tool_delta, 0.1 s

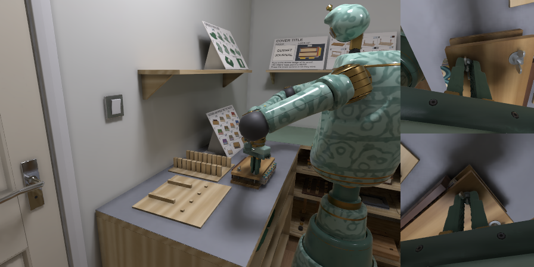R 288 430 1229, 0 100 1, 84 -1 54, 11. L 242 429 994, -1 100 2, -64 -2 77, 11. Base. Camera 507, 0 25 97, 100 0 0

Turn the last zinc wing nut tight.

R499500500500500527490 L498499500501500527490 B500500500
